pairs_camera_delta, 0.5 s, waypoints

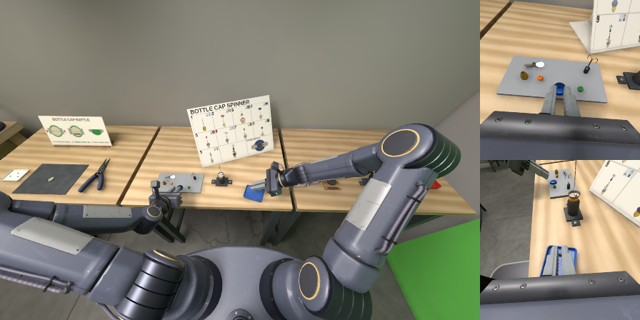R 63 120 718, -81 31 50, 10 -76 64, 6. L -289 133 724, 2 -25 97, 100 2 -1, 12. Base. Camera 685, 0 -64 -77

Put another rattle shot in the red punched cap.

R: position x=-92 y=-83 z=-44 rotation rx=+0.1 ry=+0.2 rz=+2.8 grip=+1 | L: position x=+0 y=+0 z=+0 | base forward=+0 left=+0 turn_left=+0.0
